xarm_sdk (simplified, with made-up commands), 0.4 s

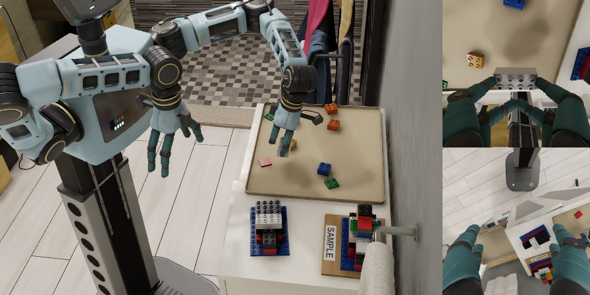R 338 -84 285, 0 0 -100, 0 100 0, 112, tips 19 -66 131, 19 66 131, -19 66 131, -19 -66 131. L 415 242 99, -25 -9 -97, 34 -94 0, 56, tips 18 35 130, 19 -38 131, -19 -5 123, -19 6 124. Base. Camera 984 -759 1062, -47 61 -64, 83 55 -8
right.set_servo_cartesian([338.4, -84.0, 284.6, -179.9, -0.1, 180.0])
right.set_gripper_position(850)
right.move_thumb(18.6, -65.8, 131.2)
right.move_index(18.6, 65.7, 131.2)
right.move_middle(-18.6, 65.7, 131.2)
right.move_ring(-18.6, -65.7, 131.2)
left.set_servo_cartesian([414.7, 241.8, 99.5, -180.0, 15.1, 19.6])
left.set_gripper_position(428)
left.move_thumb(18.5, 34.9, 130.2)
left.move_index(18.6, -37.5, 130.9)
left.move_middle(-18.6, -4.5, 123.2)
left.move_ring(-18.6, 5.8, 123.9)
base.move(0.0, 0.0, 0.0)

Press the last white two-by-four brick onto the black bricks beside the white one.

right.set_servo_cartesian([338.4, -84.2, 284.7, -180.0, -0.1, 180.0])
left.set_servo_cartesian([432.1, 194.7, 118.7, -179.9, 15.2, -1.8])
left.set_gripper_position(316)
left.move_thumb(18.5, 0.0, 118.2)
left.move_index(18.6, 15.5, 105.9)
left.move_middle(-18.6, 11.5, 113.2)
left.move_ring(-18.6, -10.7, 113.3)
